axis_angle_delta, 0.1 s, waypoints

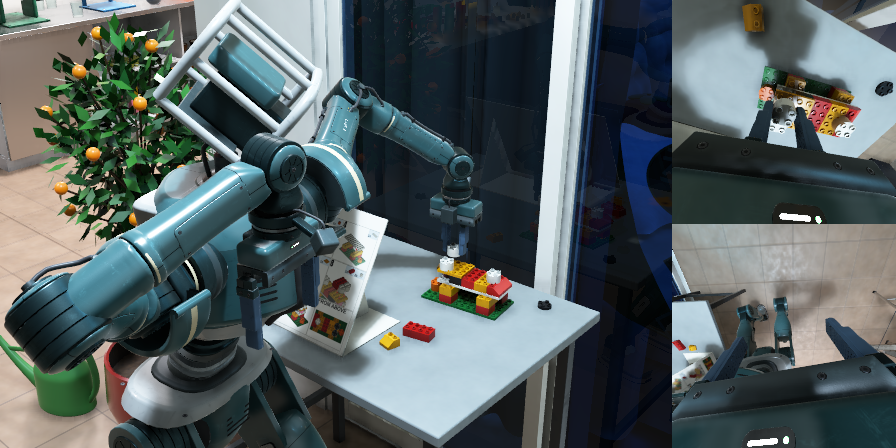R 279 -198 436, 0 0 -100, 1 -100 0, 110. L 92 695 117, -1 0 -100, 100 -2 -1, 30. Base. Camera 869 -947 988, -51 76 -41, 84 55 -3

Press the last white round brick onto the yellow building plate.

right position: 0.0 0.0 0.0; rotation: -0.27 0.32 -0.91 0.5
left position: 0.0 -0.1 -1.0; rotation: 0.69 -0.71 -0.16 0.1; gripper: 0.0
base: 0.0 0.0 0.0
